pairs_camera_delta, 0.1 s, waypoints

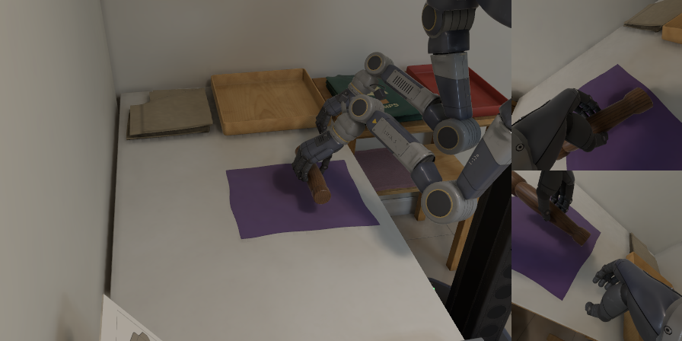R 239 -112 1605, -1 82 58, -99 8 -13, 40, tips 15 19 125, 21 74 126, 4 74 125, -12 75 122, -27 77 109. L 150 0 1438, -3 73 69, 99 -7 11, 37, tips 15 -19 124, 21 -71 126, 4 -72 125, -13 -73 121, -28 -71 109. Base. Camera 912, 0 -82 -58

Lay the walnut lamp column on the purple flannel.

R: position x=-5 y=+2 z=+1 rotation rx=+0.0 ry=+0.2 rz=-0.2 grip=+1 thumb thumb_x=+0 thumb_y=+0 thumb_z=+0 index index_x=+0 index_y=+0 index_z=+0 middle middle_x=+0 middle_y=+0 middle_z=+0 ring ring_x=+0 ring_y=+0 ring_z=+0 little little_x=+0 little_y=+0 little_z=+0 | L: position x=-5 y=+2 z=+1 rotation rx=+0.0 ry=+0.2 rz=-0.2 grip=-14 thumb thumb_x=-1 thumb_y=-18 thumb_z=-4 index index_x=+0 index_y=+10 index_z=-2 middle middle_x=+0 middle_y=+5 middle_z=-1 ring ring_x=+1 ring_y=+1 ring_z=+1 little little_x=+0 little_y=+2 little_z=+0 | base forward=+1 left=+0 turn_left=+0.0
